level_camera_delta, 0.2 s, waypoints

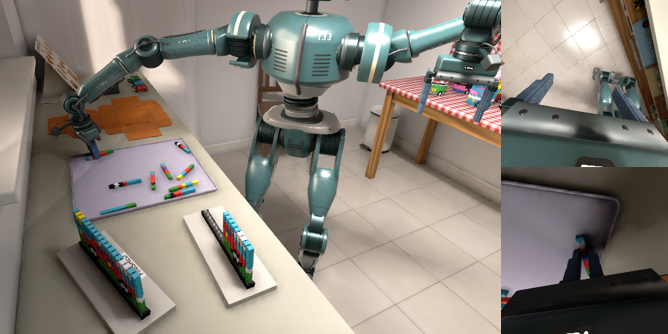R -538 609 1066, 12 99 12, -73 1 68, 14. L 472 266 729, 0 100 0, -95 0 30, 110. Base. Camera 628, 2 51 86, 100 -4 0

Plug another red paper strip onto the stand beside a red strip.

R500500500500498500495 L500501500 B500500500
